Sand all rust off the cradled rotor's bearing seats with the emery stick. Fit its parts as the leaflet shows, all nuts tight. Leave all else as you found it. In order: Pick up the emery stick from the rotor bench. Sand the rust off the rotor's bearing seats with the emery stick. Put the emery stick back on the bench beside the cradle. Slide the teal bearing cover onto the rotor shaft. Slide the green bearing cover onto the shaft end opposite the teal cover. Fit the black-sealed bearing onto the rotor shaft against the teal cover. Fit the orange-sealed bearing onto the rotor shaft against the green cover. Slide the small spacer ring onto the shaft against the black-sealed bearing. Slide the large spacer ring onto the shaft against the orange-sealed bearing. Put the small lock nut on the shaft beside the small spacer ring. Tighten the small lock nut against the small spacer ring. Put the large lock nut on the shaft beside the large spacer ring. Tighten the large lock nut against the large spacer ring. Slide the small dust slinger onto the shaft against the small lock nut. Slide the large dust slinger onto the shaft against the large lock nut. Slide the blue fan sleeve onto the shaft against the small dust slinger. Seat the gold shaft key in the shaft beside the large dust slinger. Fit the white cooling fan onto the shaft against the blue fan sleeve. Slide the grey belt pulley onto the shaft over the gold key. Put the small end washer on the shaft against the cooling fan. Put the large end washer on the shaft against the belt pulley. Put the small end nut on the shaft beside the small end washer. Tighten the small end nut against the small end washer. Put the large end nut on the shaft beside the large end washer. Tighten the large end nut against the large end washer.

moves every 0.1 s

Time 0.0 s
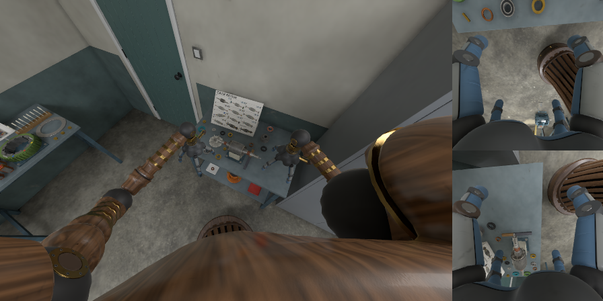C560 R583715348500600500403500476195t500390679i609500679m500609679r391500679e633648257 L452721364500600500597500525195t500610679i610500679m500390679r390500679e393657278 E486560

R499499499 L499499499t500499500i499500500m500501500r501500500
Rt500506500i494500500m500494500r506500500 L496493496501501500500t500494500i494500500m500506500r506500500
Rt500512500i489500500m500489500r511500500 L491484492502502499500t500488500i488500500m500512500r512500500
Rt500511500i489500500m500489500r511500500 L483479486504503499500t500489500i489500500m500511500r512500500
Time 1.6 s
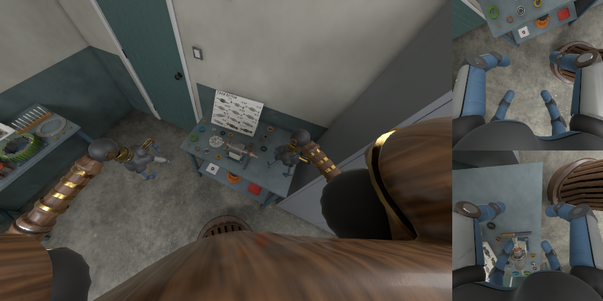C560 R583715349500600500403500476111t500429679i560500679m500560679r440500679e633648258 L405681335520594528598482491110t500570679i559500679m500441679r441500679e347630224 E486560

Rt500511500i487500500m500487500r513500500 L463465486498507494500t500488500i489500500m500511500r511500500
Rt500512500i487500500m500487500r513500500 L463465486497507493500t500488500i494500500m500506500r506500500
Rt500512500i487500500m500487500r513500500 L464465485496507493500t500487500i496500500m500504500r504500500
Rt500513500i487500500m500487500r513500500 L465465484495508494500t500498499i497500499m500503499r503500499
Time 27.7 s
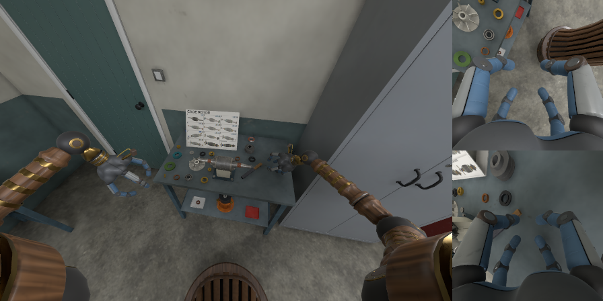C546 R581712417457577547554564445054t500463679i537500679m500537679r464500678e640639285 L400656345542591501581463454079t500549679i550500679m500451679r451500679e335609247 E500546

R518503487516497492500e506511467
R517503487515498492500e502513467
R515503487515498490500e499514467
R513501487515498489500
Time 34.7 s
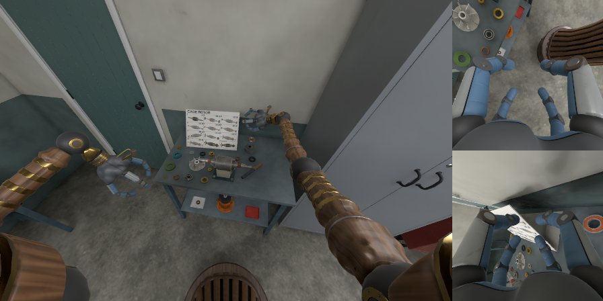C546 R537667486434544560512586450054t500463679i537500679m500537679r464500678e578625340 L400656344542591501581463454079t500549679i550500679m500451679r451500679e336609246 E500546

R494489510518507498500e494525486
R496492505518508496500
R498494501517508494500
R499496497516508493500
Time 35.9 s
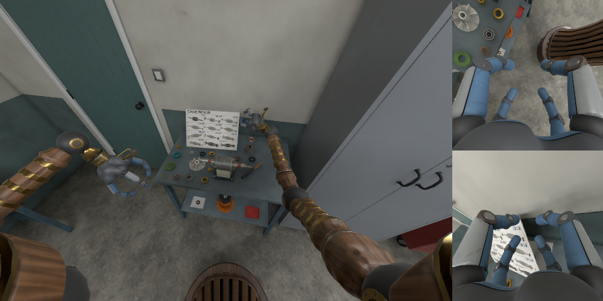C546 R535662488457521588525596489054t500463679i537500679m500537679r464500678e572651321 L400656344542591501581463454079t500549679i550500679m500451679r451500679e336609246 E500546

hold
R501499495506504496500
R501500491511508491500
R501502487512509489500
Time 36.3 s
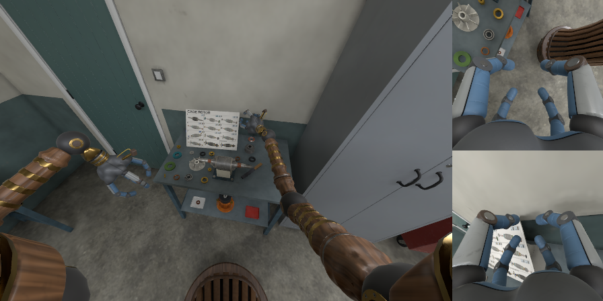C546 R536662486465516592533594496054t500463679i537500679m500537679r464500678e570654317 L400656344542591501581463454079t500549679i550500679m500451679r451500679e336609246 E500546

R502501486511509490500
R503503484511510490500
R504505482510511489500
R505507478508510490500
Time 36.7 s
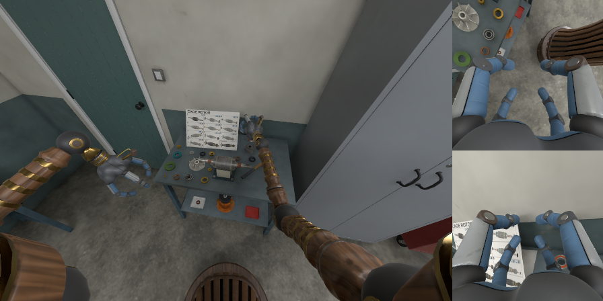C546 R537664479480506598548588504054t500463679i537500679m500537679r464500678e563663307 L400656344542591501581463454079t500549679i550500679m500451679r451500679e336609247 E500546

R506508476505509492500
R509509475503509494500
R510511472499509496500e472512474
R512513470495508497500e475512473
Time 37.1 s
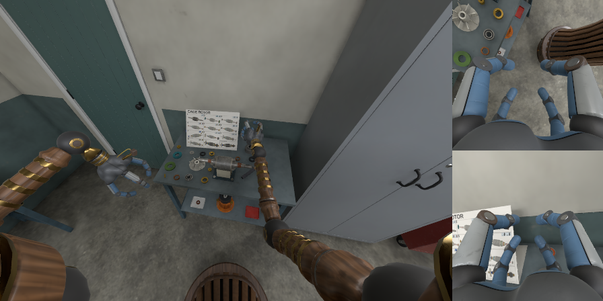C546 R541668468493506600556583499054t500463679i537500679m500537679r464500678e552670295 L400656344542591501581463454079t500549679i550500679m500451679r451500679e336609247 E500546

R514514469492507499500e480510474
R516516467487506502500
R517515466484506505500
R516515468483506506500
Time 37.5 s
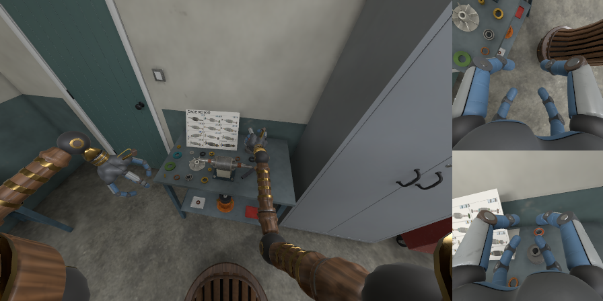C546 R547675456499522598553583482054t500463679i537500679m500537679r464500678e547675284 L401656345542591501581463454079t500549679i550500679m500451679r451500679e336609247 E500546

R514514472483505507500
R513512475483505507500
R512512476482505507500
R512512478482505508500
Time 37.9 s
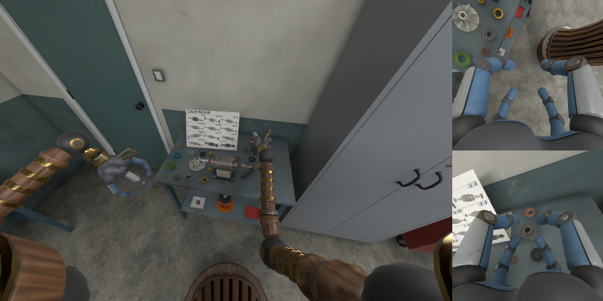C546 R554682443503548588542579455054t500463679i537500679m500537679r464500678e547676281 L400656345542591501581463454079t500549679i550500679m500451679r451500679e336609247 E500546

R511511479483504508500
R511511479483504507500
R511511479482505507500
R510510480482506507500
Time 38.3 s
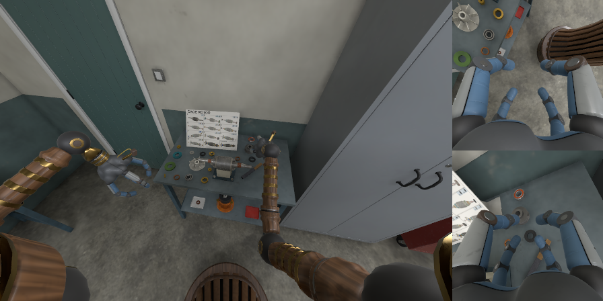C546 R558688434503568573530569434054t500463679i537500679m500537679r464500678e546675284 L400656345542591501581463454079t500549679i550500679m500451679r451500679e336609247 E500546

R509510481483505506500
R508509485486504505500
R506506489490503504500
hold
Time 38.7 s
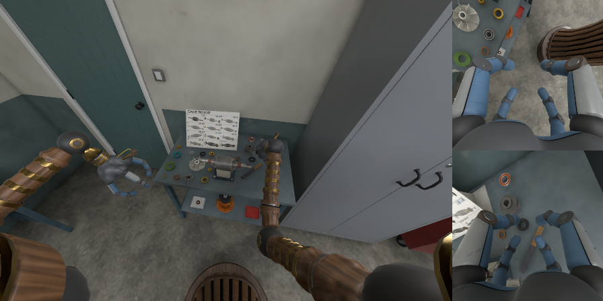C546 R561692428502580560522559422054t500463679i537500679m500537679r464500678e545672288 L400656345542591501581463454079t500549679i550500679m500451679r451500679e336609247 E500546

hold
hold
hold
B501501499
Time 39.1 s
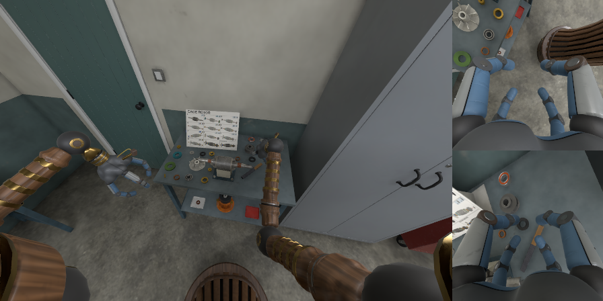C546 R561691428502580560522558422054t500463679i537500679m500537679r464500678e545672289 L400656345542591501581463454079t500549679i550500679m500451679r451500679e336609247 E500546

B508505499
B519513499
B529520499
B535525499
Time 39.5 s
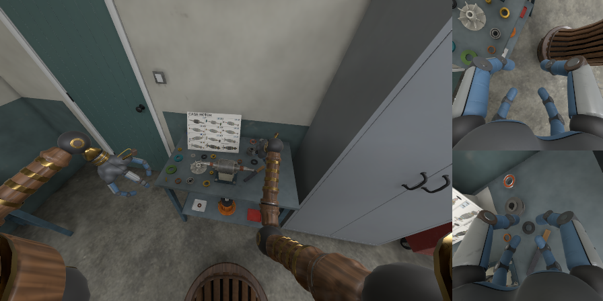C546 R560691429502580560522558422054t500463679i537500679m500537679r464500678e545672289 L400656346542591501581463454079t500549679i550500679m500451679r451500679e336609247 E500546

B536525499
B530521499
B519513499
hold
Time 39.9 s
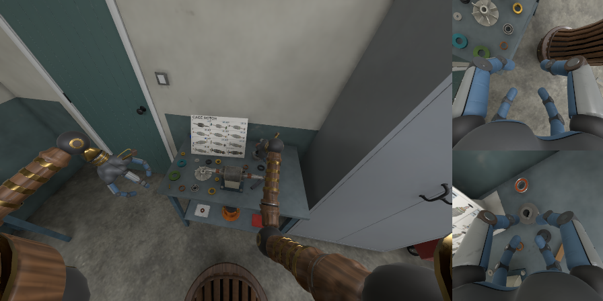C546 R562692426502580560522558421054t500463679i537500679m500537679r464500678e547672286 L402657343543590500581462454079t500549679i550500679m500450679r451500679e338609244 E500546

hold
R503498496
hold
hold
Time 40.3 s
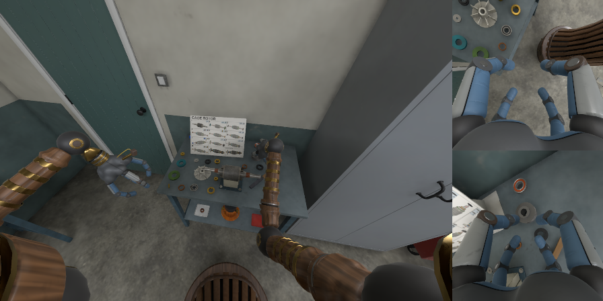C546 R561691428502580560522558422054t500463679i537500679m500537679r464500678e544672290 L400656345542591501581463454079t500549679i550500679m500450679r451500679e335609248 E500546

hold
hold
hold
hold
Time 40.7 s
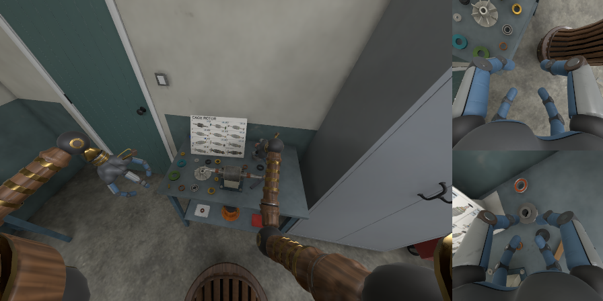C546 R561691428502580560522558422054t500463679i537500679m500537679r464500678e545672289 L401656344542591501581463454079t500549679i550500679m500450679r451500679e336609247 E500546

hold
R509502498496501499500
R517506496492503498500
R525510493488504498500
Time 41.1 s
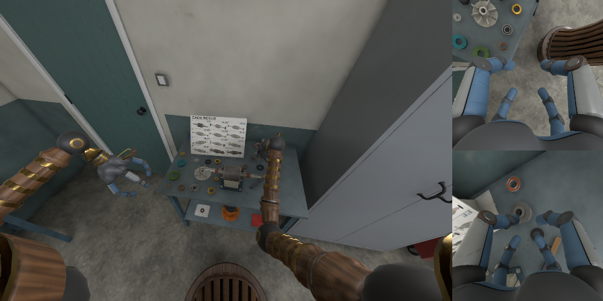C546 R565693427504583555521553418054t500463679i537500679m500537679r464500678e544671292 L400656345542591501581463454079t500549679i550500679m500450679r451500679e336609247 E500546

R530515490485505498500
R527521485484505499500
R520527480483505500500
R513531476483504502500
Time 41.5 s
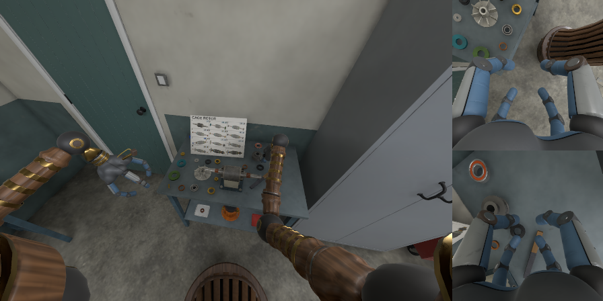C546 R575703420509594534516532407054t500463679i537500679m500537679r464500678e545667299 L400656345542591501581463454079t500549679i550500679m500450679r451500679e336609247 E500546

R506530474484504504500
R499519475485506505500
R495505479486509506500
R492492483488511506500e490487518
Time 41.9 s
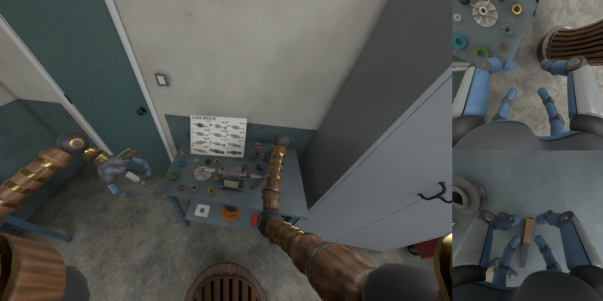C546 R575711408503600509503509400054t500463679i537500679m500537679r464500678e545665303 L400656345542591501581463454079t500549679i550500679m500450679r451500679e336609247 E500546

R491487486490512505500e484485518
R492493491493509503500e485487513
R495503495496505501500e491492508
R498505497498502500500e495496504
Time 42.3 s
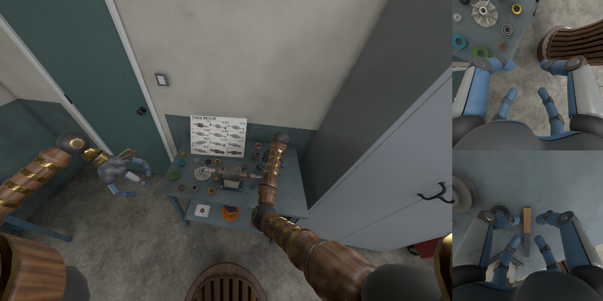C546 R572710405500600501492501400054t500463679i537500679m500537679r464500678e540661307 L400656345542591501581463454079t500549679i550500679m500450679r451500679e336609247 E500546

hold
hold
hold
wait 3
R500499500
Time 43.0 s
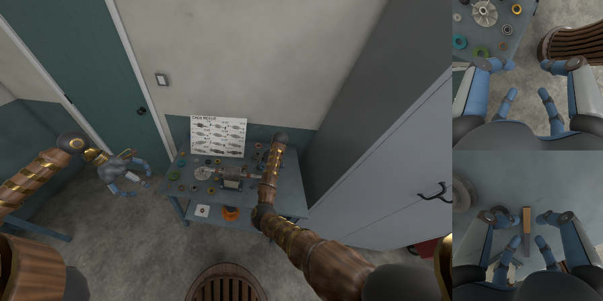C546 R572710405500600500491500400054t500463679i537500679m500537679r464500678e540660307 L400656345542591501581463454079t500549679i550500679m500450679r451500679e336609247 E500546

hold
hold
hold
R500511500e496497503
R500523501e492496503
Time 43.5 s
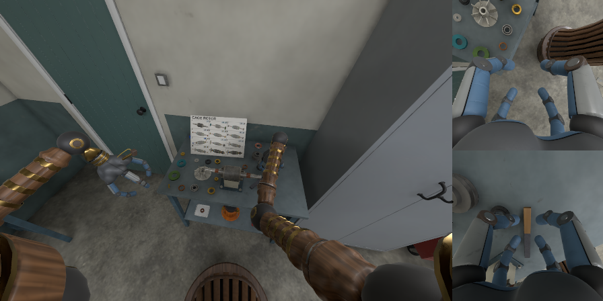C546 R572711405500600500491500400054t500463679i537500679m500537679r464500678e539660308 L400656345542591501581463454079t500549679i550500679m500450679r451500679e336609247 E500546

R500527500e491496502
R501525499e492497502
R500518499500500500500
R500509499
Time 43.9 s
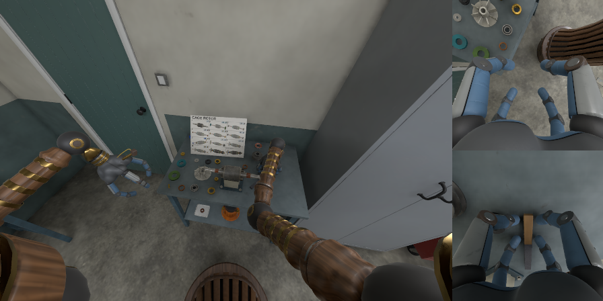C546 R571723405500600500491499400054t500464679i537500679m500537679r464500678e536659308 L400656345542591501581463454079t500549679i550500679m500450679r451500679e336609247 E500546

R501503499
hold
hold
hold
Rt500505500i495499500m500495500r505500500
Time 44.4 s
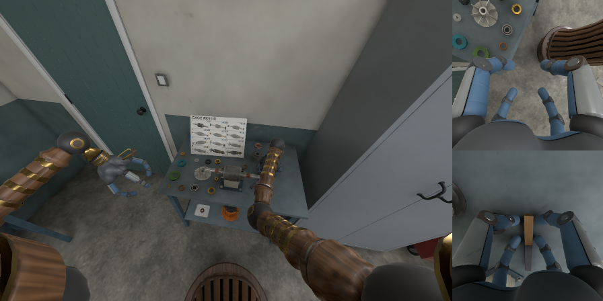C546 R572723406500600500491500400053t500464679i536501679m500537679r464500678e536659308 L401656345542591501581463454079t500549679i550500679m500450679r451500679e336609247 E500546

Rt500511500i489499500m500489500r510500500
Rt500512500i488499500m500488500r511500500
Rt500502499i496500499m500496499r504500499
Rt500506497i489500495m500489495r511500495
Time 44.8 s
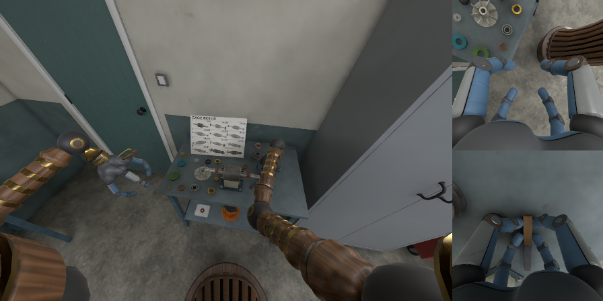C546 R572723406500600500491500400033t500474679i527500679m500527679r473500679e536659308 L401656345542591501581463454079t500549679i550500679m500450679r451500679e336609247 E500546

Rt500511495i484500492m500484492r516500492
R501500498t500512495i483500492m500484492r516501492
R501496497i487497493m497488494
R501492498i489493494m495491495r512504494
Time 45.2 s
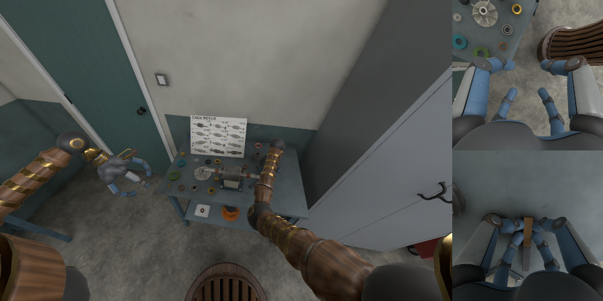C546 R571723405500600500491500400023t500477677i521505676m504520675r478497676e536659307 L400656345542591501581463454079t500549679i550500679m500450679r451500679e336609247 E500546

R501489499i490491495m493492496e494494505
R501487499i490490495r512505494e490491507
R500485499e488489509
R501487499t500509495i490489495m493492496r512506494e490491508
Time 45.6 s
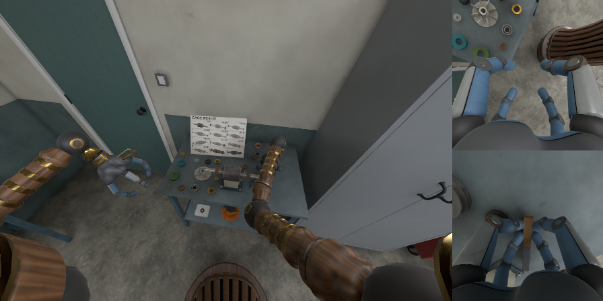C546 R572718405500600500491500400023t500477677i521504676m503521675r478497676e532657309 L400656345542591501581463454079t500549679i550500679m500450679r451500679e336609247 E500546

Re495494505
Ri490488495m492492496
hold
Ri490486494m491492496r513507493
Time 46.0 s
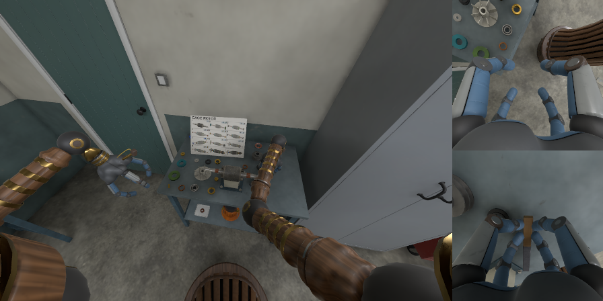C546 R572716405500600500491500400024t500477677i521504676m503521675r478497676e531656310 L400656345542591501581463454079t500549679i550500679m500450679r451500679e336609247 E500546

hold
R500498499t500510494m490493496r513508493
R500492496501497499500e492499499
R499487493503493497500e486500494
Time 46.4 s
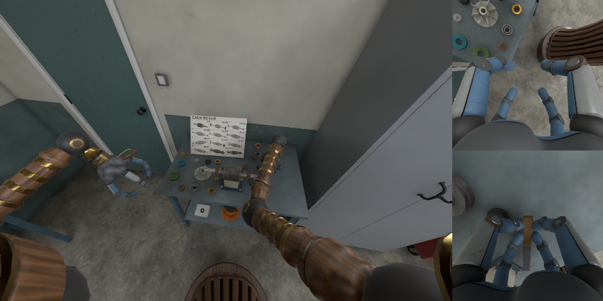C546 R572715405501600500493501400024t500477677i521503676m503521675r478498676e529655309 L400656344542591501581463454079t500549679i550500679m500450679r451500679e336609247 E500546

R498489490505489495500t500510495m489493496e489508483
R498494487506486493500
R499499485505484492500m488493496r513509493
R499499487505484492500
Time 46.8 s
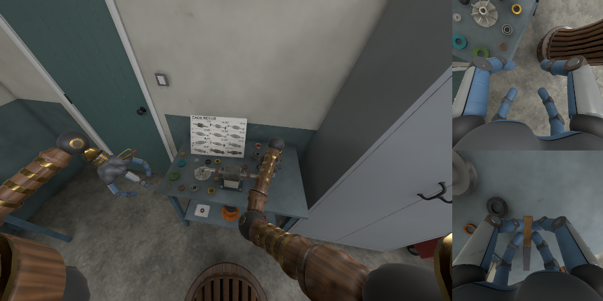C546 R571712401508599509510508401024t500477677i521503676m503521675r478498676e527662298 L401656344542591501581463454079t500549679i550500679m500450679r451500679e336609247 E500546

R501497491505484493500
R504494495504484493500
R509488500502483493500
R511483505501482494500
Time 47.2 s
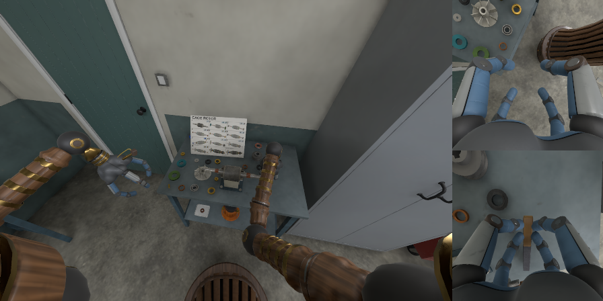C546 R572709399517597519539511409024t500477677i521503676m503521675r478498676e531668290 L401656345542591501581463454079t500549679i550500679m500450679r451500679e336609247 E500546

R515478510501483495500
R519474514501483495500
R521470518500482496500
R521468518499482496500t501510494m488492496r513510492
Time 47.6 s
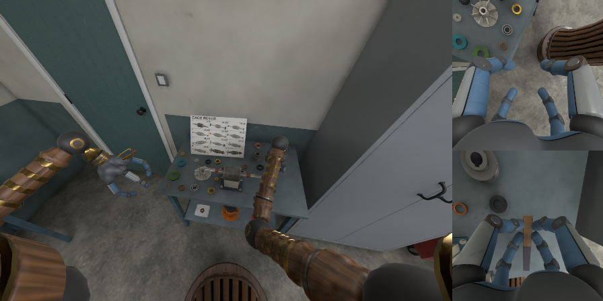C546 R579700404518595524560508420024t500477677i521503676m503521675r478498676e533666296 L400656345542591501581463454079t500549679i550500679m500450679r451500679e336609247 E500546

R520468516498482498500
R518471512497482500500
R513475506495484503500
R507479499493486505500
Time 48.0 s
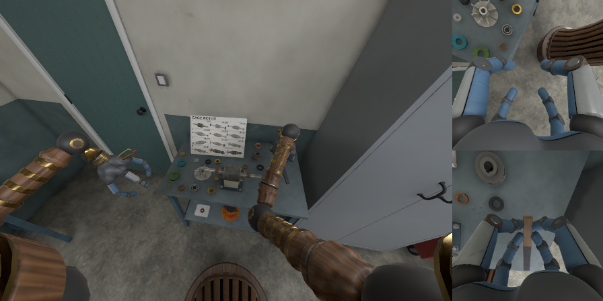C546 R586687411513596524580504440024t500477676i521503676m503521676r478498676e537659308 L400656345542591501581463454079t500549679i550500679m500450679r451500679e336609247 E500546

R503485495494489506500t501510495r513511493
R502491495496493505500
R501496497497497503500
hold
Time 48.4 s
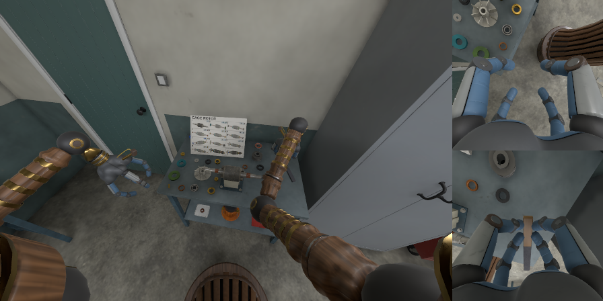C546 R587681409503598517587506451024t500477676i521503676m503521676r478498676e539655314 L400656345542591501581463454079t500549679i550500679m500450679r451500679e336609247 E500546

hold
R501500498500500500500
hold
hold
hold
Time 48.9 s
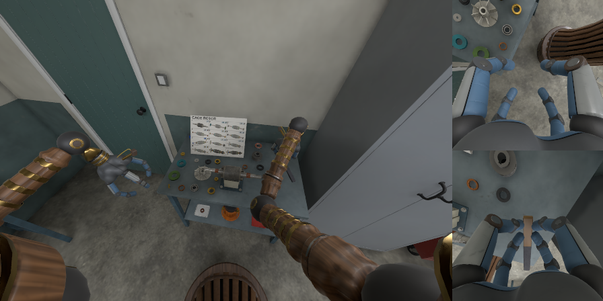C546 R586681409503599517587506452024t500477676i521503676m503521676r478498676e539655314 L400656345542591501581463454079t500549679i550500679m500450679r451500679e336609247 E500546

R501499499
R502498500
R502497501
R503496502
R504494502500499500500e505498504
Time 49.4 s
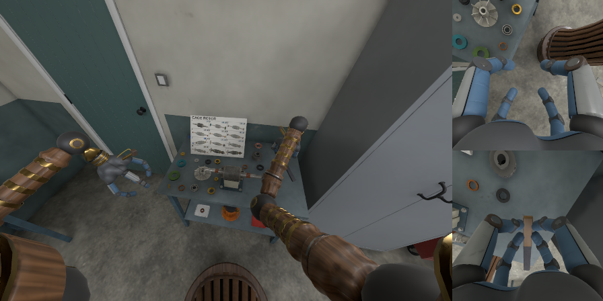C546 R587681410503599517587506452024t500477676i521503676m503521676r478498676e539654315 L400656345542591501581463454079t500549679i550500679m500450679r451500679e336609247 E500546

R504492503e508498505
R505492505501499499500e509497506
R505490506e509496506
R506489506e512496507
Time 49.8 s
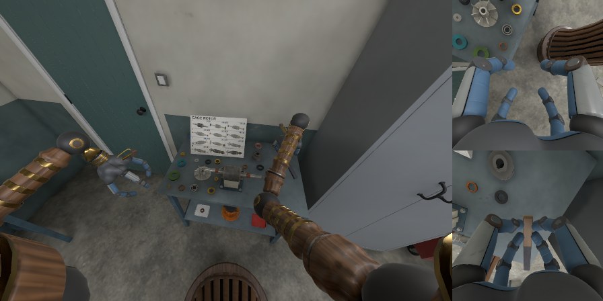C546 R588678412504598518588505453024t500477676i521503676m503521676r478498676e543653317 L400656345542591501581463454079t500549679i550500679m500450679r451500679e336609247 E500546

R506487507501499500500e514495508
R507487508501498499500e515495508
R507486508501498499500e516495508
R507486507501498499500e518496508
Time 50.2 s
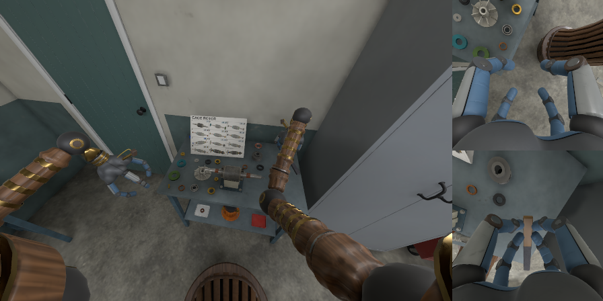C546 R591672416505598518589504455024t500477676i521503676m503521676r478498676e549652320 L400657344542591501581463454079t500549679i550500679m500450679r451500679e336609247 E500546

R506486508501497499500e520496507
R507487507501497499500e521496506
R507488506501497499500t501511494i489487494m487491495r513511493e522497505
R506490506501497499500t501511494e523498503
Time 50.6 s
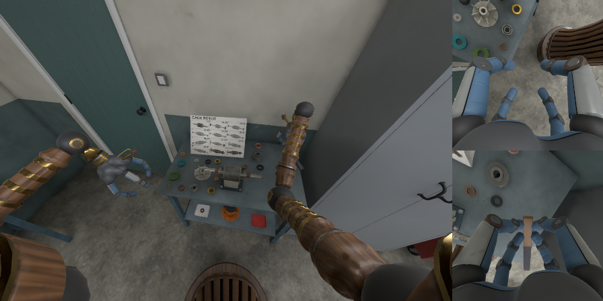C546 R593666420506598520591503459024t500477676i521503676m503521676r478498676e558651322 L400656344542591501581463454079t500549679i550500679m500450679r451500679e336609247 E500546

R505491505502496499500t501511494e524499501
R504494504502495499500t501511494e524500498
R503498501502496499500t501511494e525502496
R502500500501497499500t501511494e525503494
